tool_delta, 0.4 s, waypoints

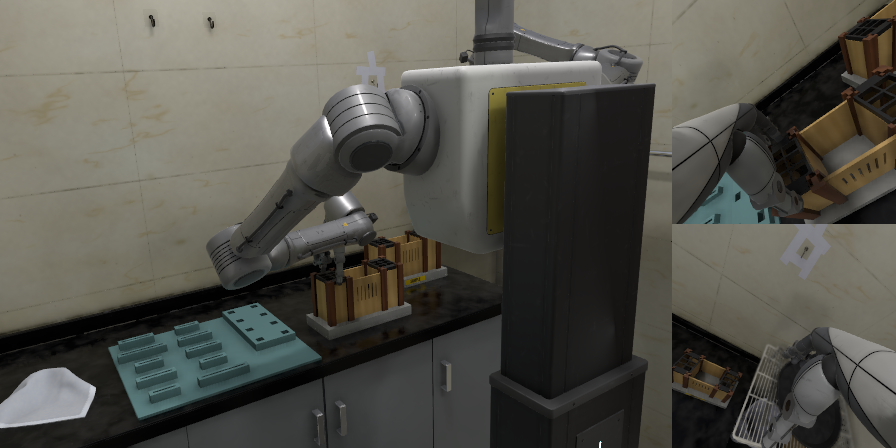R 371 114 1667, 0 100 0, -39 0 92, 104, tips 9 -10 133, 25 112 135, 7 113 135, -11 113 131. L -39 494 1380, 0 100 1, 51 1 -86, 54, tips 11 -3 134, 17 -98 136, 7 -48 68, -11 -46 60. Base. Camera 647, -1 25 97, 100 5 0

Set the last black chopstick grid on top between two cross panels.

R500500500 L500500502500500500502t500501500i500499500m500500500r500500500 B500500500
